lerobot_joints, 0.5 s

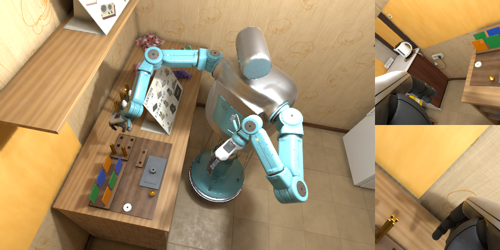R joints 99 42 -116 83 58 -73 106, 583 -356 185, 0 0 -100, 61 -80 0, 17, tips 15 24 125, 16 69 125, 6 44 74. L joints 84 44 -51 140 69 -115 80, 376 171 387, 0 0 -100, -100 0 0, 96, tips 15 12 123, 21 -106 124, 4 -106 125. Torso joints 377. Base. Camera 807 391 1271, -41 -41 -82, -77 63 7
{"right_j1.pos": 99.0, "right_j2.pos": 41.9, "right_j3.pos": -116.1, "right_j4.pos": 83.3, "right_j5.pos": 57.5, "right_j6.pos": -73.4, "right_j7.pos": 105.6, "right_grip.pos": 18, "right_thumb_x.pos": 15.4, "right_thumb_y.pos": 24.1, "right_thumb_z.pos": 124.5, "right_index_x.pos": 15.6, "right_index_y.pos": 69.5, "right_index_z.pos": 125.3, "right_middle_x.pos": 6.0, "right_middle_y.pos": 43.7, "right_middle_z.pos": 73.8, "left_j1.pos": 83.7, "left_j2.pos": 43.8, "left_j3.pos": -50.7, "left_j4.pos": 140.0, "left_j5.pos": 69.2, "left_j6.pos": -115.4, "left_j7.pos": 79.8, "left_grip.pos": 100, "left_thumb_x.pos": 15.2, "left_thumb_y.pos": 12.0, "left_thumb_z.pos": 123.1, "left_index_x.pos": 21.2, "left_index_y.pos": -105.7, "left_index_z.pos": 124.2, "left_middle_x.pos": 4.1, "left_middle_y.pos": -106.2, "left_middle_z.pos": 125.3, "t1.pos": 377.0, "forward.pos": 0.0, "left.pos": 0.0, "turn_left.pos": 0.0}

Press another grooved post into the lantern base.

{"right_j1.pos": 92.2, "right_j2.pos": 28.5, "right_j3.pos": -115.0, "right_j4.pos": 71.1, "right_j5.pos": 57.4, "right_j6.pos": -71.0, "right_j7.pos": 107.6, "right_grip.pos": 18, "right_thumb_x.pos": 15.7, "right_thumb_y.pos": 24.6, "right_thumb_z.pos": 124.5, "right_index_x.pos": 15.3, "right_index_y.pos": 69.3, "right_index_z.pos": 125.2, "right_middle_x.pos": 5.8, "right_middle_y.pos": 43.1, "right_middle_z.pos": 73.1, "left_j1.pos": 83.6, "left_j2.pos": 43.8, "left_j3.pos": -50.8, "left_j4.pos": 140.1, "left_j5.pos": 69.2, "left_j6.pos": -115.4, "left_j7.pos": 79.9, "left_grip.pos": 100, "left_thumb_x.pos": 15.2, "left_thumb_y.pos": 12.0, "left_thumb_z.pos": 123.1, "left_index_x.pos": 21.2, "left_index_y.pos": -105.7, "left_index_z.pos": 124.2, "left_middle_x.pos": 4.1, "left_middle_y.pos": -106.2, "left_middle_z.pos": 125.3, "t1.pos": 377.6, "forward.pos": -0.1, "left.pos": -0.1, "turn_left.pos": 0.0}
